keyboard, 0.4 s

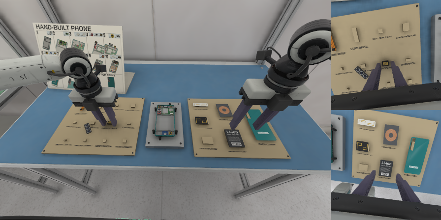R 259 361 243, -1 100 0, 100 1 -2, 66. L -225 438 308, 0 100 0, 100 0 -2, 32. Base. Head 2 50. Camera 460, 0 76 65, 100 0 0

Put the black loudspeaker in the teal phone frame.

L> x15
